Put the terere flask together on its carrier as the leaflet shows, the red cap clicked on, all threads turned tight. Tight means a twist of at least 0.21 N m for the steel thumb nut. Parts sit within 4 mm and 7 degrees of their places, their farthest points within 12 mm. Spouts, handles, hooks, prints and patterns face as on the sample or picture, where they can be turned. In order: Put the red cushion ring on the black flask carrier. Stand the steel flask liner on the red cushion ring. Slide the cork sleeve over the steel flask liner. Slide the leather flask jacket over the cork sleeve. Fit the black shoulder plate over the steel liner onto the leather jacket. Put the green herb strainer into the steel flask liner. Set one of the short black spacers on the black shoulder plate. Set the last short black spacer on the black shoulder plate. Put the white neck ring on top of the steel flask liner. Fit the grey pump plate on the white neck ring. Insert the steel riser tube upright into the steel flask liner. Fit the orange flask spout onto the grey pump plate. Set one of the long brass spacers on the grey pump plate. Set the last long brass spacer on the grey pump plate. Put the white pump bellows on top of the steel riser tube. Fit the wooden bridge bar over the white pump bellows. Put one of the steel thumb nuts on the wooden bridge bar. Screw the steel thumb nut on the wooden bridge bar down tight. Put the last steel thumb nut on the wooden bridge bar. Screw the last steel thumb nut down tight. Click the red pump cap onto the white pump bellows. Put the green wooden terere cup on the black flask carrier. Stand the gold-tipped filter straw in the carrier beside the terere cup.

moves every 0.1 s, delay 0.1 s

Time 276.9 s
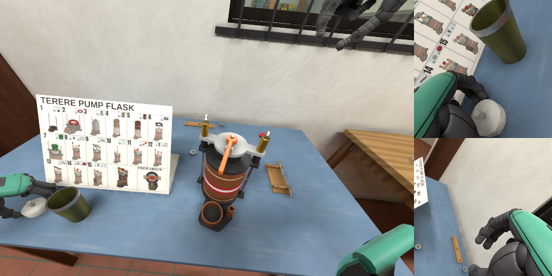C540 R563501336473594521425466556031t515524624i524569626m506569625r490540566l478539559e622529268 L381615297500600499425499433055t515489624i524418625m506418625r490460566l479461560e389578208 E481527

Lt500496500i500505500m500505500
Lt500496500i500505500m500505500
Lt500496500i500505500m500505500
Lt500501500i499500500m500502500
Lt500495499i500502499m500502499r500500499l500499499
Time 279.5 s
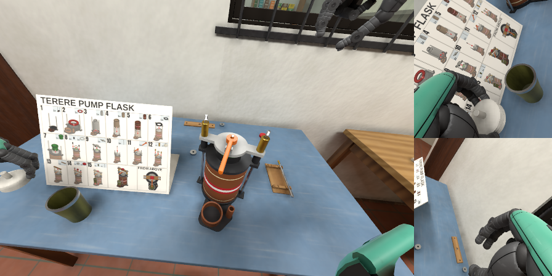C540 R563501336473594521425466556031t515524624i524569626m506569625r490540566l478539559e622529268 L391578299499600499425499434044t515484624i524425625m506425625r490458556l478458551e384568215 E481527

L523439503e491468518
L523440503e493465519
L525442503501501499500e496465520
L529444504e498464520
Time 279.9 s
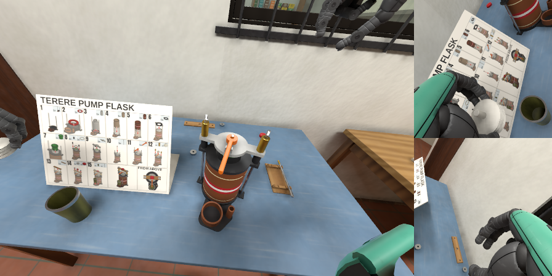C540 R563501336473594521425466556031t515524624i524569626m506569625r490540566l478539559e622529268 L400553301499600499425498434044t515484624i524425625m506425625r490458556l478458551e381556223 E481527

L538452506e503470525
R500500500 L547461508e506473526
L556474509e509480526
L560485510e513488529
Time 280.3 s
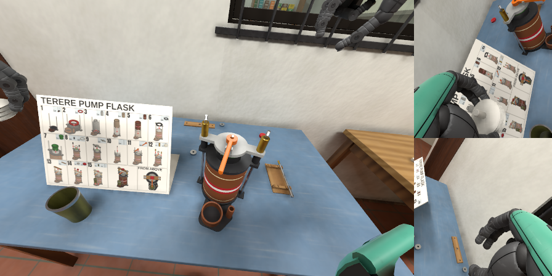C540 R563502336473594521425466556031t515524624i524569626m506569625r490540566l478539559e622529268 L416533303499600500425499434044t515484624i524425625m506425625r490458556l478458551e382543233 E481527

L562493510501500500500e516494530
L563498510e518495530
L563500511e520494530
L562500511
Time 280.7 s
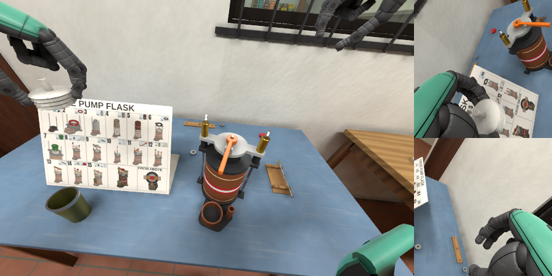C540 R563502336473594521425466556031t515524624i524569626m506569625r490540566l478539559e622529268 L442529308499600500425499434044t515484624i524425625m506425625r490458556l478458551e388539246 E481527

L563500510
L563500510
L563500510
L562502511
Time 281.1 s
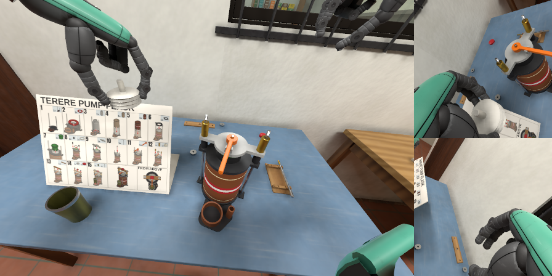C540 R563502336473594521425466556031t515524624i524569626m506569625r490540566l478539559e622529268 L468529312499600500425499434044t515484624i524425625m506425625r490458556l478458551e400535259 E481527

L562506511501501499500
L561510511
L560516511
L558521511500500500500e537498516
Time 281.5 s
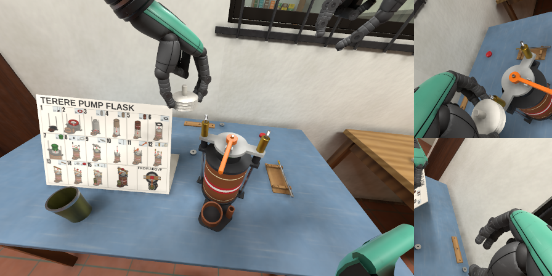C540 R563502336473594521425466556031t515524624i524569626m506569625r490540566l478539559e622529268 L495531317499600501424500435044t515484624i524425625m506425625r490458556l478458551e416531270 E481527

L554526511e535500513
L547528510
L531529507
L514525504
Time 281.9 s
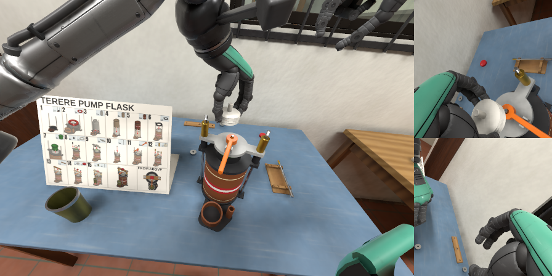C540 R563502336473594521425466556031t515524624i524569626m506569625r490540566l478539559e621529268 L518541321498600500424499435044t515484624i524425625m506425625r490458556l478458551e431531276 E481527

L502515502
hold
hold
hold
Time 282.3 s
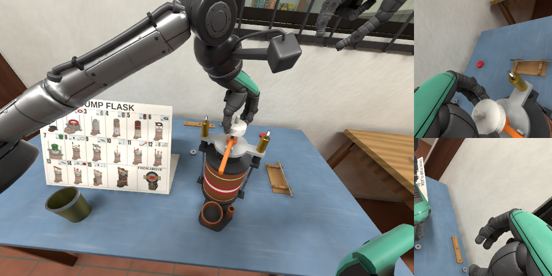C540 R563501336473594521425466556031t515524624i524569626m506569625r490540566l478539559e622529268 L521548322499600501424500435044t515484624i524425625m506425625r490458556l478458551e433535276 E481527

L500506500
L500512500500500499500
L499512500
L499509500
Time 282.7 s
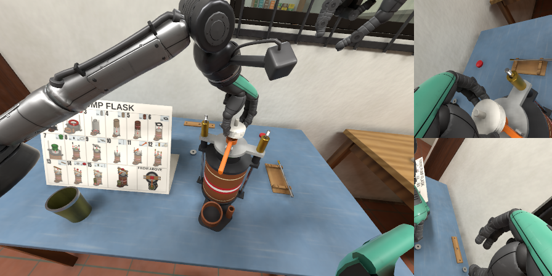C540 R563502336473594521425466556031t515524624i524569626m506569625r490540566l478539559e621529268 L521551322499600501424500435044t515484624i524425625m506425625r490458556l478458551e432537276 E481527

hold
hold
hold
hold
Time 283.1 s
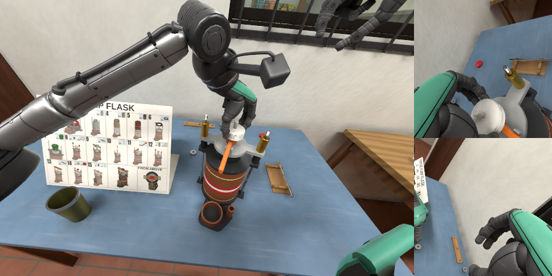C540 R563502336473594521425466556031t515524624i524569626m506569625r490540566l478539559e622529268 L521552322500600501424501435043t515483624i524425625m506425625r490458556l478458551e431538276 E481527

L500500500
L500497499500500500500
L500496499
hold
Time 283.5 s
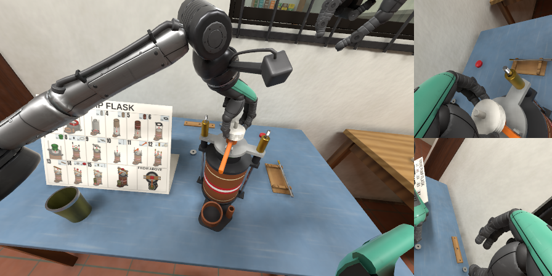C540 R563502336473594521425466556031t515524624i524569626m506569625r490540566l478539559e621529268 L522552321500600501424501435044t515484624i524425625m506425625r490458556l478458551e432538276 E481527

hold
hold
hold
L500502501
L500504502t502486498m500508498r500499500
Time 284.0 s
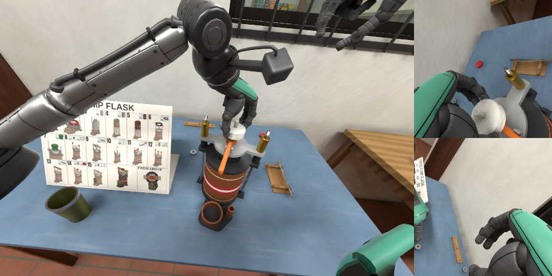C540 R563501336473594521425466556031t515524624i524569626m506569625r490540566l478539559e622529268 L521551321500600501424501435044t515484624i524425625m506425625r490458556l478458551e432537276 E481527

L499505502
L499505501
L499505500
hold
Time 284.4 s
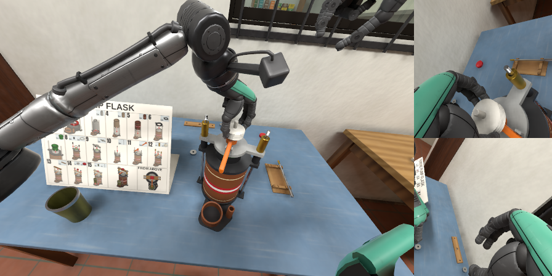C540 R563501336473594521425466556031t515524624i524569626m506569625r490540566l478539559e622529268 L521552322500600501424501435043t516484624i524425625m506425625r490457556l478458551e431538276 E481527

hold
L500500500
L500496500500500500500
L500496500
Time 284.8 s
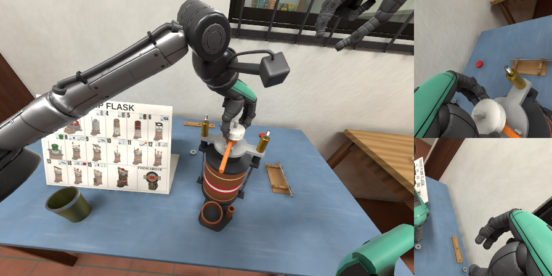C540 R563502336473594521425466556031t515524624i524569626m506569625r490540566l478539559e622529268 L522552322500600501424501435044t516484624i524425625m506425625r490457556l478458551e432538276 E481527

hold
hold
hold
hold
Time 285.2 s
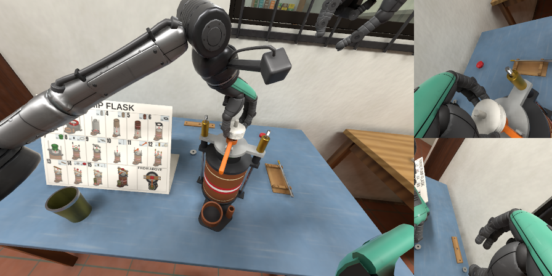C540 R563501336473594521425466556031t515524624i524569626m506569625r490540566l478539559e622529268 L522551322500600501424501435044t516484624i524425625m506426625r490457556l478458551e432538276 E481527

L499502498
L499503497499500500500
L499505498
L500505499
L500505499t500485498m500507498
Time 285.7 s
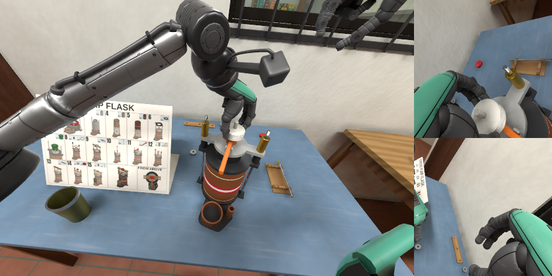C540 R563501336473594521425466556031t515524624i524569626m506569625r490540566l478539559e622529268 L521552321501600501424501435043t516484624i524425625m506426625r490457556l478458551e431538276 E481527

L500505500499500500500
hold
hold
L500500500500500500500
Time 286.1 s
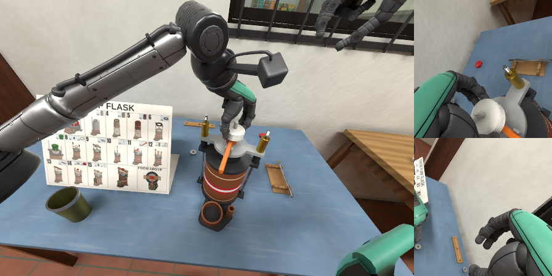C540 R563502336473594521425466556031t515524624i524569626m506569625r490540566l478539559e622529268 L521552322501600500424501435043t516484624i524425625m506425625r490457556l478458551e431539276 E481527

L500496500
hold
hold
L500499499
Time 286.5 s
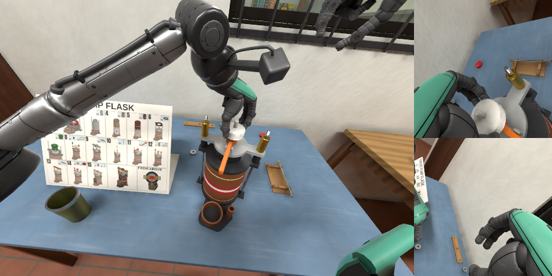C540 R563502336473594521425466556031t515524624i524569626m506569625r490540566l478539559e622529268 L521551322501600500424501435044t516484624i524425625m506425625r490457556l478458551e431538276 E481527

hold
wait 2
L499501500
L498503501499500499500
L498505501
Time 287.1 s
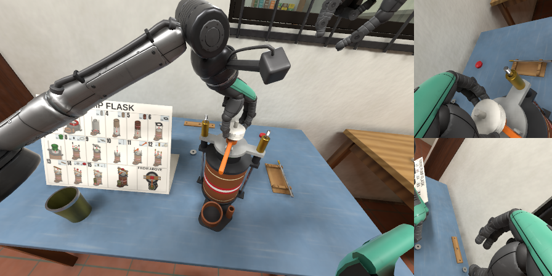C540 R563502336473594521425466556031t515524624i524569626m506569625r490540566l478539559e621529268 L521551321501600500424501435044t516484624i524425625m506425625r490457556l478458551e431538276 E481527

L499505500
L500505500
hold
L500504500
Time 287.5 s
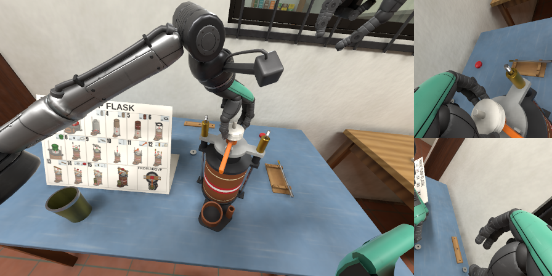C540 R563502336473594521425466556031t515524624i524569626m506569625r490540566l478539559e622529268 L521552322502600500424502435043t516484624i524425625m506425625r490457556l478458551e431539276 E481527

hold
hold
L500500499
L500497499
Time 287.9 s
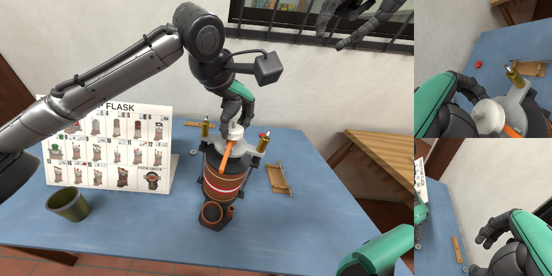C540 R563502336473594521425466556031t515524624i524569626m506569625r490540566l478539559e622529268 L521552322502600500424502435043t516484624i524425625m506425625r490457556l478458551e431539276 E481527

L500497500
L500497500
hold
hold
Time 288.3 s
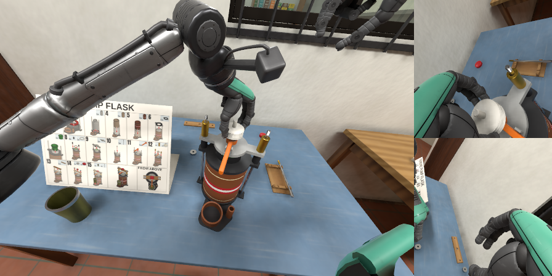C540 R563502336473594521425466556031t515524624i524569626m506569625r490540566l478539559e622529268 L521552322502600499424501435044t516484624i524425625m506425625r490457556l478458551e431539276 E481527

hold
hold
L501501499501500501500
L502502498501500502500
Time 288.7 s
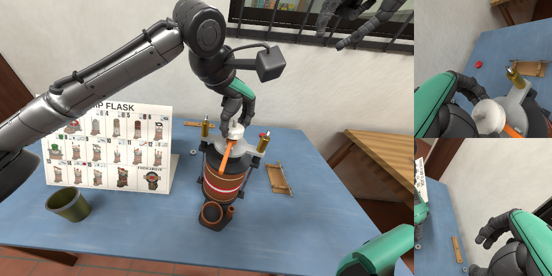C540 R563501336473594521425466556031t515524624i524569626m506569625r490540566l478539559e622529268 L521551322502600499424501435044t516484624i524425625m506425625r490457556l478458551e431539276 E481527

L502504498
L500505499
L499504499
hold
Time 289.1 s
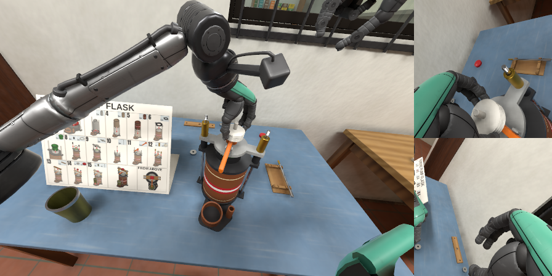C540 R563502336473594521425466556031t515524624i524569626m506569625r490540566l478539559e621529268 L521553321500600500424500435043t516484624i524425625m506425625r490457556l478458551e431539276 E481527

L500501500
hold
hold
L500503500t500482497i499509499m500508499e498498500
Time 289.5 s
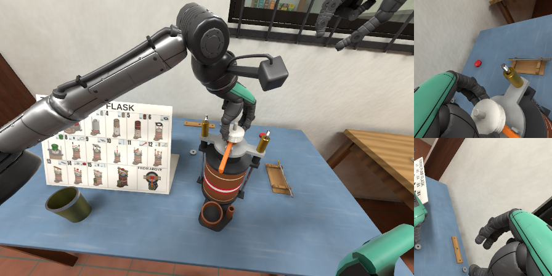C540 R563502336473594521425466556031t515524624i524569626m506569625r490540566l478539559e621529268 L521553321500600500424500435043t516484624i524425625m506425625r490457556l478458551e431539276 E481527

L500505500t501473494i498513498m500512497
L500507500t502471492i498514497m500513496
L500507500t503470492i498515497m500515496
L500506500
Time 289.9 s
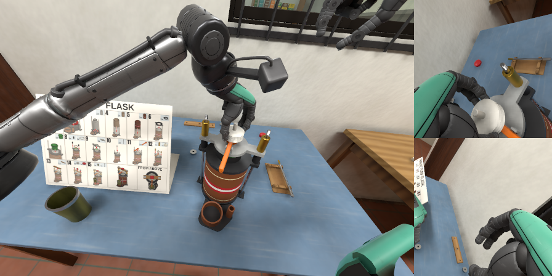C540 R563501336473594521425466556031t515524624i524569626m506569625r490540566l478539559e622529268 L521554321501600501424501435043t515483624i524425625m506426625r490457556l478458551e431538276 E481527

hold
L500506501
hold
hold
L500509500500500501500
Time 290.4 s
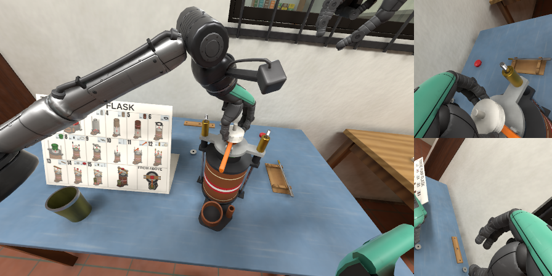C540 R563501336473594521425466556031t515524624i524569626m506569625r490540566l478539559e622529268 L521554321501600501424501435042t515483624i524425625m507426625r490457556l478458551e431539276 E481527

L500511500501500501500
L500511500501500501500
hold
hold
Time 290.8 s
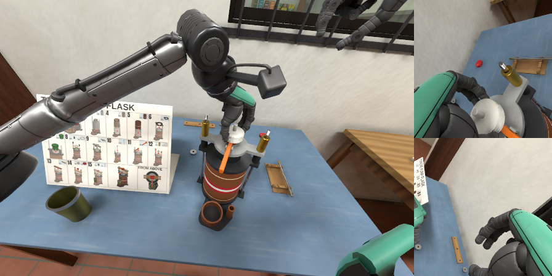C540 R563501336473594521425466556031t515524624i524569626m506569625r490540566l478539559e622529268 L521554322501600503424502435042t515483624i524425625m506426625r490457556l478458551e430539276 E481527

L500505501
L500501500
L500501500
L500501500
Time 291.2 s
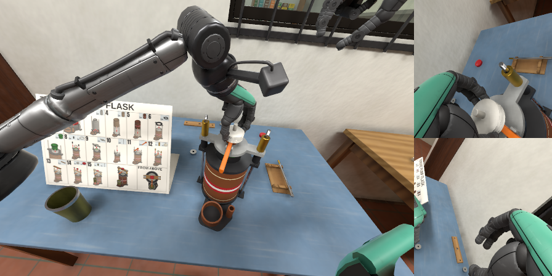C540 R563501336473594521425466556031t515524624i524569626m506569625r490540566l478539559e621529268 L521554321500600502424501435042t515483624i524425625m507426625r490457556l478458551e430538276 E481527

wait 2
Lt501477496i499512498m499511497
Lt500492499i500504499m500504499
Lt500501500i500499500m500499500
Lt500501500i500498500
Lt500501500i499498500m500498500
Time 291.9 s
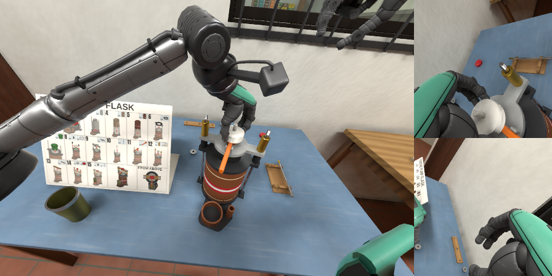C540 R563501336473594521425466556031t515524624i524569626m506569625r490540566l478539559e621529268 L521554321500600502424501435045t515485624i524424625m506425625r490457556l478458551e430538276 E481527

Lt500502500i500498500m500498500
Lt500505500i500495500m500494500r500501501l500501501
Lt500506500i500493500m500492500r500500503l500500503
Lt500504500m500494500r500502506l500501504
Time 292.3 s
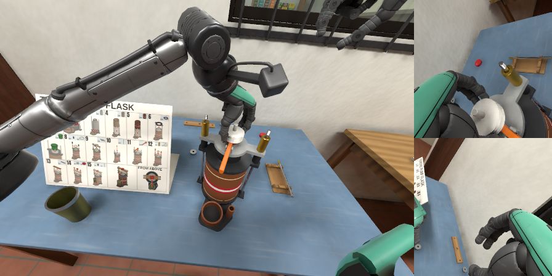C540 R563501336473594521425466556031t515524624i524569626m506569625r490540566l478539559e621529268 L521554321500600502424501435051t515487624i524421625m506421625r490457556l478458551e430539276 E481527

Lr500501503l501502506
Lr500503504l501502503
Lr500502503l501500502
L500498500t500499500r500501503l500500502
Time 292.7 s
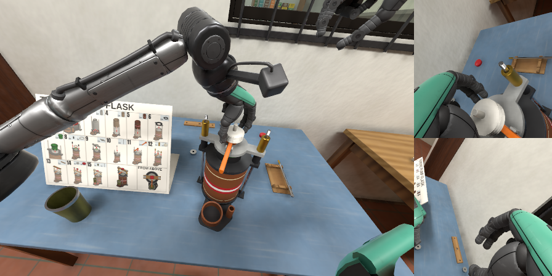C540 R563501336473594521425466556031t515524624i524569626m506569625r490540566l478539559e621529268 L521554321500600502424501435061t515491624i524416625m506416625r490459562l478460557e430539276 E481527

L500490499
L500481499501500500500r500499502
L500477499l501501501
L500477499501500499500
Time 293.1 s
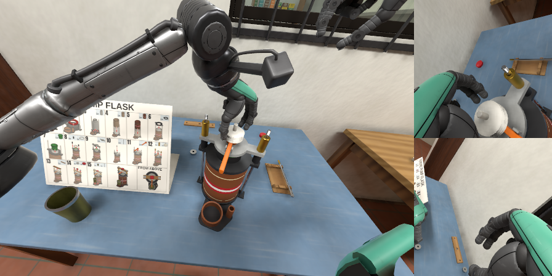C540 R563501336473594521425466556031t515524624i524569626m506569625r490540566l478539559e621529268 L521550321500600502424501435060t515491624i524416625m506416625r490460565l478460559e431537276 E481527

L500486499
hold
L500499500
hold
hold
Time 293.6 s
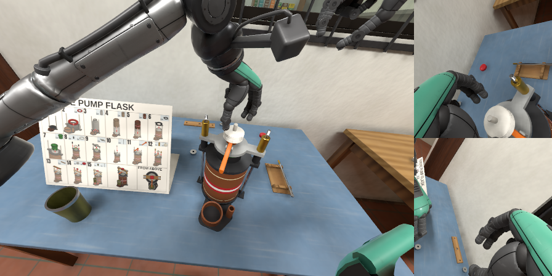C540 R563501336473594521425466556031t515524624i524569626m506569625r490540566l478539559e622529268 L522544321501600503424503435060t515491624i524416625m506416625r490460566l479461560e432534276 E481527

hold
L499500500t500501500i499499500m500501500
Lt500505501i498494501m499512496
Lt500513501i495486501m499529481
Lt500518499i494483499m499535463
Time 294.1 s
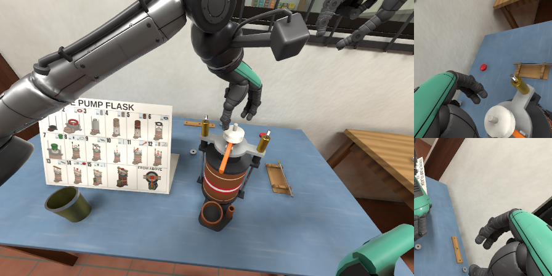C540 R563501336473594521425466556031t515524624i524569626m506569625r490540566l478539559e621529268 L521544321501600503424503435061t515492625i523413626m506419624r490460566l479461560e432534276 E481527

Lt500515498i494487497m500525461
Lm500509473
Lm501503487
Lm501502493
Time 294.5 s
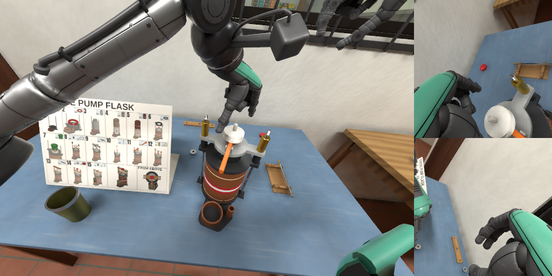C540 R563501336473594521425466556031t515524624i524569626m506569625r490540566l478539559e621529268 L521544321501600503424503435070t515511623i516397625m505455581r490460566l479461560e432534276 E481527

Lm501501496
R500496499e501497499 L500497499e502498499
R500489498e501491498 L501489499e506497498
R501480496501500501500e501483497 L501479498501500500500e510493496
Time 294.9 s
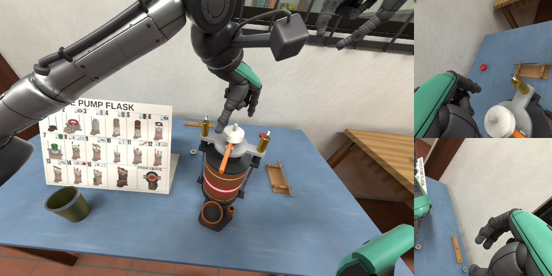C540 R563501336473594521425466556031t515524624i524569626m506569625r490540566l478539559e621529268 L521544321501600503424502435070t515512623i516398625m506456574r490460566l479461560e432534276 E481527

R501474496e499479500 L501474498e512489495
R501475498e498479502 L500475498e511487494
R499479500e498480502 L500479500e509486493
R499480502e499479500 L499480501e508485493
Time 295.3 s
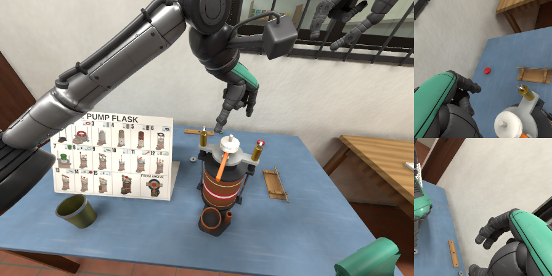C537 R562500339472594521425465556031t515524624i524569626m506569625r490540566l478539559e620530273 L520543325500600504424503435070t515512623i516398625m506456574r490460566l479461560e435539278 E481527

R499481502e499479500 L499481501e507485493
R500483501500500499500e499481500 L500484501e508488493
R499489502499500499500e500484498 L500489501499500500500e507491493
R499496503e500493500 L500497501e506499496
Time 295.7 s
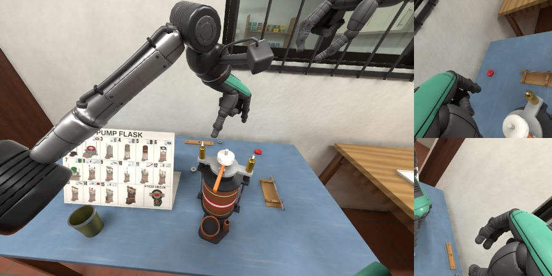C535 R560504345472594521424465556031t515524624i524569626m506569625r490540566l478539559e617533278 L518547330501600504424503435070t515512623i516398625m506456574r490460566l479461560e437544280 E481527

R499501502e499501501 Le503504499
hold
L499498501
R500498499
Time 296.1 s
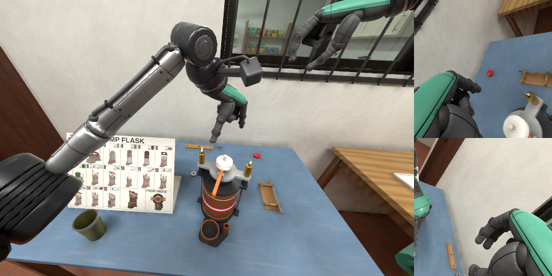C534 R559507347473594520424466556031t515524624i524569626m506569625r490540566l478539559e617534280 L517550332501600503424502435070t515512623i516398625m506456574r490460566l479461560e438548280 E481527

hold
hold
hold
B500500498
